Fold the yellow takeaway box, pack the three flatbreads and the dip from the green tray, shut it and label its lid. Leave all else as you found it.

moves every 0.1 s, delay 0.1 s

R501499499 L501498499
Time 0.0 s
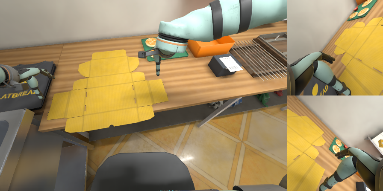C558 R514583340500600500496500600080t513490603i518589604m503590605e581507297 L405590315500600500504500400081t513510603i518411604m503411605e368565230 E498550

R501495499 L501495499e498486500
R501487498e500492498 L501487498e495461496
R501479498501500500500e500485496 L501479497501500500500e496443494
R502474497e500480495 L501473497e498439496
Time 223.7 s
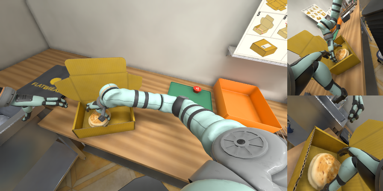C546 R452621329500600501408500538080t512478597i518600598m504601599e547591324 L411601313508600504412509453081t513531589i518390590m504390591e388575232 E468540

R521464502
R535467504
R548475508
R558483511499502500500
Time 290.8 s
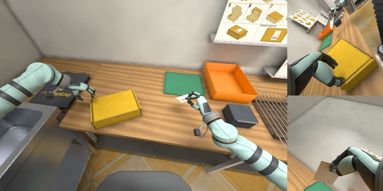C549 R546605337459554574496418558000t512534604i518541605m503546604e618601241 L427613342500600500407500462038t513486605i517435606m503435606e379573268 E500545

R438497509501495499500e471518544
R438497509501495499500e466518541
R439497509500495500500e461516538
R443498509500495500500e461514534
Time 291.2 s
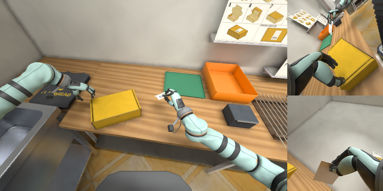C549 R519605341455553572493418556000t512534604i518541605m503546604e604609257 L427613342500600500407500462038t513486605i517435606m503435606e379573268 E500545

R449498508501496500500e463510529
R457499506501497500500
R463499505501497499500
R467500504500497499500
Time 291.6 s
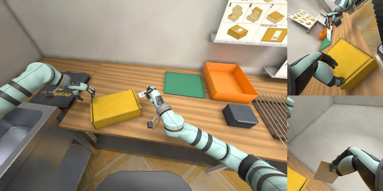C549 R500605344452552570490417555000t512534604i518541605m503546604e589613267 L427613342500600500407500462038t513486605i517435606m503435606e379573268 E500545

R470500504500497500500
R470500504e476500514
R470500504500498500500
R471500504501497500500
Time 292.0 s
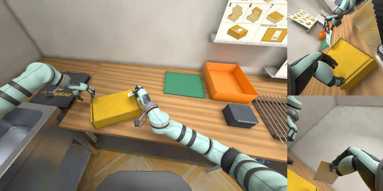C549 R486606346450552569488417554000t512534604i518541605m503546604e577614272 L427613342500600500407500462038t513486605i517435606m503435606e379573268 E500545

R471500504501497500500
R471500503500498500500
R471500503500498500500t504513495i499495498e474496510
R471500504501498500500e475495510
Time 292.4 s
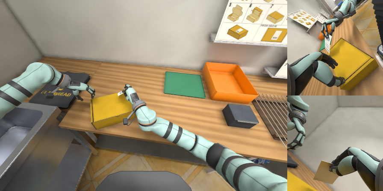C549 R472607348447552567486416553000t512534604i518541605m503546604e566613276 L427613342500600500407500462038t513486605i517435606m503435606e379573268 E500545

R473500503501498500500e476495508
R483499501
hold
Rt504511496i500496498
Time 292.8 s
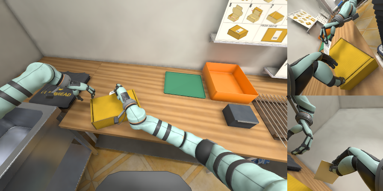C549 R464607349446551567485416552000t512534604i517541605m503546604e559612278 L427613342500600500407500462038t513486605i517435606m503435606e380573267 E500545

Rt504509497i500497499m500499500
hold
Rm500498499
R501499499
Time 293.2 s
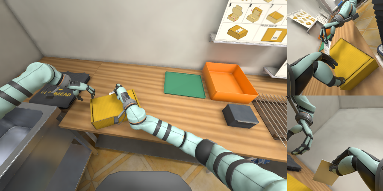C549 R464607349446551567485416552000t513534604i517542605m503546605e559612278 L427613342500600500407500462038t513486605i517435606m503435606e379573268 E500545

R502499499 L501499500
hold
R502498499
hold
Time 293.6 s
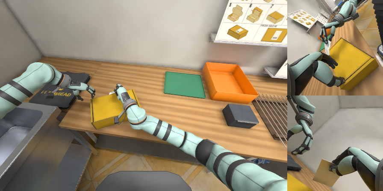C549 R465607349446551567485416552000t513534604i517542605m503546604e559612278 L427613342500600500407500462038t513486605i517435606m503435606e380573268 E500545

hold
R501506497
R501514494 L504499500
R502516491 L521504508
R502515490 L539509517
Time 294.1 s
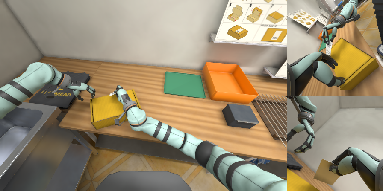C549 R465611348446551567485416552000t513534604i517542605m503546604e560614275 L429613343500600500407500462038t513486605i517435606m503435606e382574270 E500545

R504516489 L547512521500500501500
R505517488 L548513521
R504517488 L544513518
R503517489e503504494 L538513514
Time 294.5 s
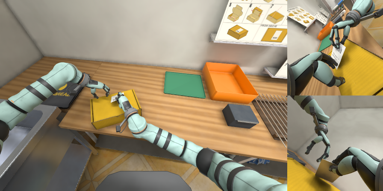C549 R466619343446551567485416552000t513534604i517542605m503546604e560617269 L448620352500600499407499462038t513486605i517435606m503435606e394579282 E500545

R502516491e502502496 L529515509
R502515493 L522516506
R501508495 L514515503
R501501498 L509513501
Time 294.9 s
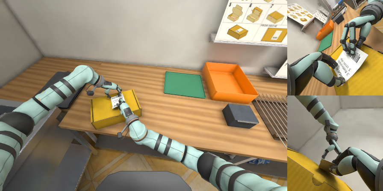C549 R466627340446551567485416552000t513534604i517542605m503546604e561619267 L459627357500600500407500463038t513486605i517435606m503435606e402584287 E500545

Rt502508497i500496498 L505507500
Lm500499500
hold
hold
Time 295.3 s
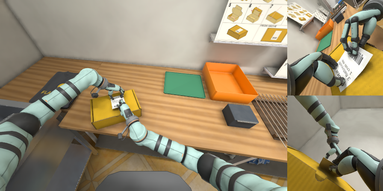C549 R466627340446551567485416552000t513534604i518542605m503545604e561619267 L461629358500600500407500462037t513486605i517436605m503437605e404585287 E500545

Rt501504498i500498499 L500497499m500498501
Rt500501500i500501500m500501500 L501493497
R501497499t500499500 L505493486
R501496499t500499500i500503501m500503500 L509496475
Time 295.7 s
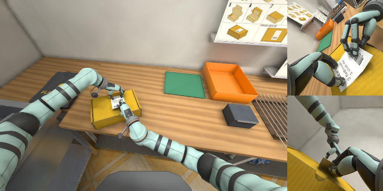C549 R466627340446551567485416552000t513533604i518542605m503545604e561619267 L461628356500600500407500462038t513486605i517435605m503435606e402584286 E500545

Rt500498500i500504501m500503500 L507501480m500501500
R501497499t500498500i500505501m500504500 L502505492
R501497499t500491500i500514501m500509501 L501506499499500500500
R501496499t500485499i500518500m500514501 L501505500
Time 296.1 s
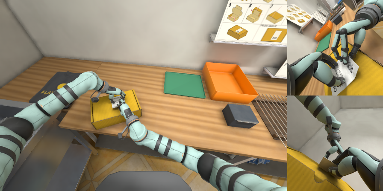C549 R467626340446551567485416552005t513528605i517543606m503549604e561618267 L463629350500600500407500462038t513486605i518435605m503435606e400586284 E500545

Rt500484498i500517499m500513501
Rt500487498m500507501 L500504499
Ri500504499 Lm500499500
Rt501494499
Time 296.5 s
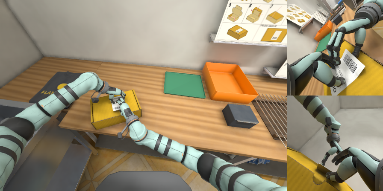C549 R466626340446551567485416552034t512514603i518561605m503562605e561618267 L463629351500600500407500462038t513487605i518436605m504436605e400586284 E500545

R502499496 Lt499499500
R504498491t501495500
R506496485t501496501
R508496484 Lt499499500
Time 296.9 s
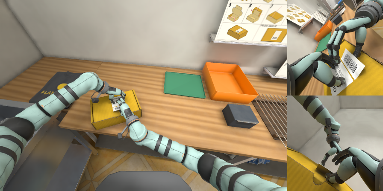C549 R467625338446551567485416552037t513511603i518561605m503561605e562620265 L463629351500600500407500462038t513486605i518436605m503436605e400586284 E500545

R510496486t500500501 Lm500499501
R516494490t500505501 Li501499500
R522492495t500507501 L500502500m500498501
R530490501e529496500 L500498500t499498500
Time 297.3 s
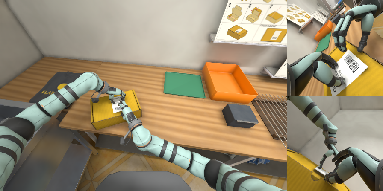C549 R473623333446551567485416552036t513512604i518561605m503561605e569621262 L463629351500600500407500462038t513486605i518436605m503436605e400586284 E500545

R536487506 L502493495
R541485510 L510493475t500499500
R544484512t499501500 L516497457t501501500i499500500m500501500
R545483513500500501500e538483505 L511502467
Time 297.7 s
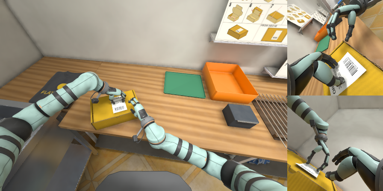C549 R489618336446552567485416553032t513517605i518561605m503561605e585617262 L466628343499600500408499462038t512485605i518435605m503434606e396586280 E500545

R543483513 L504505487
R527489510 L501505498i500501500
L500503500
hold
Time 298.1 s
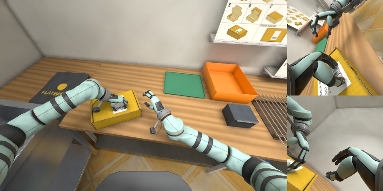C549 R503613342445551566485416553032t512517605i518561605m503561605e594612264 L467630338500600500407500462038t513486605i517435605m504436605e395587279 E500545

R499499499
hold
hold
hold
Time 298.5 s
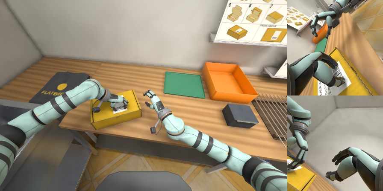C549 R503613342446551567486416553032t512517605i518561605m503561605e594612263 L468630338500600500407500462038t513486605i518436605m504436605e395587279 E500545

Lm500499501
hold
R499499500 Lt499500500
hold
R500499499
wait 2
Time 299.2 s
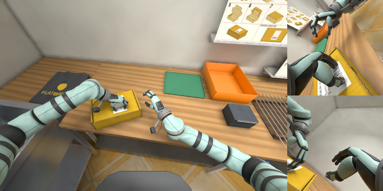C549 R503613342446551567486416553032t512517605i518561605m503561605e594612263 L468630338500600500407500462038t512486605i518436605m504436605e395587279 E500545

R516491504t500495500i500505500m500505500 L499502499t501500500m499498501
R533484508t500489500i500511500m500511500 L499503499
R539482509t500484500i500516500m500516500e531479499
R536483508t500482500i500517501m500518500e528479499
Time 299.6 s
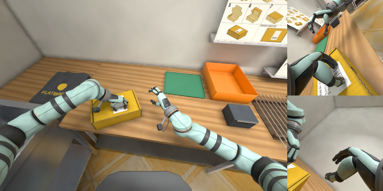C549 R514608345446551566485416553049t512508605i518571605m503571606e603606263 L468630338500600500407500462038t512486604i518436605m503435605e395587279 E500545

R522489505t500481499i500515500m500519500
R507496502t500486498i500513498m500514499 L499503500
Ri500508498 Li500499500
hold
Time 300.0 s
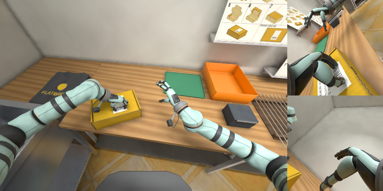C549 R520606346446551566486416553080t512490603i518588604m503589605e607603263 L468630338500600500407500462038t512486604i518436605m503436605e395587279 E500545

hold
L496492498t501503500i500496500m500494501
L491481496t501509500i500489500m500487501
L481476492t500514500i500486500m501485500
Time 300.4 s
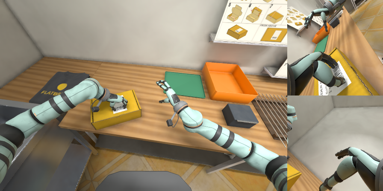C549 R520606346446551567486416553080t512489603i518590604m503590605e607603262 L466626337500600500407500462045t513489604i518432605m503430606e393585278 E500545

L470477487t500517500i500484500m500485499
L460479482500501500500t500518498i500484498m500485499e472484477
L454480481t500513498m500489499e471482471
L452481480i500493498
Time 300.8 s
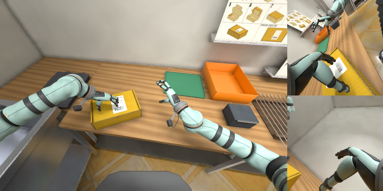C549 R520605346446551567486416553080t512489603i518590604m503590605e608603262 L450617331500600501407500463081t513508604i518413604m503412605e381577268 E500545

L452480481499501500500
L452481481
L453481480
L453481480
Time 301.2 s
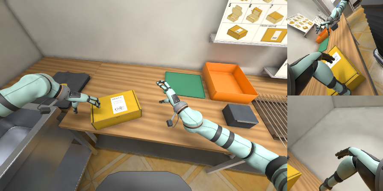C549 R520606346446551567486416553080t512489603i518590604m503590605e608603262 L429610322500600500407500463081t513511603i518410603m503410605e371565253 E500545

L456482481499501500500
L472488488
hold
hold
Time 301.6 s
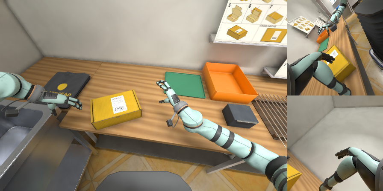C549 R520606346446551567486416553080t512489603i518590604m503590605e608603263 L417605317500600500407500464081t513511603i518410603m503410605e368556245 E500545

hold
hold
hold
L500498498
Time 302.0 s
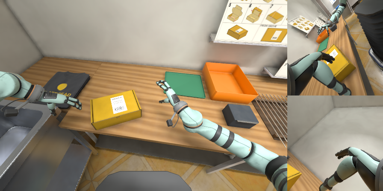C549 R520606346446551567486416553080t512489603i518590604m503590605e608603262 L417605317500600499407500464081t513511603i518410603m503410605e368556244 E500545

hold
hold
hold
hold
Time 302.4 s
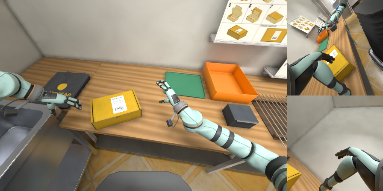C549 R520606346446551567486416553080t512489603i518590604m503590605e608603263 L417605317500600499407500464081t513511603i518410603m503410605e368556244 E500545

hold
hold
hold
hold
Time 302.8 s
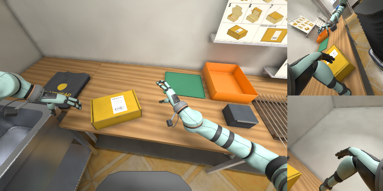C549 R520606346446551567486416553080t512489603i518590604m503590605e608603263 L417605317500600499407500464081t513511603i518410603m503410605e368556244 E500545

done
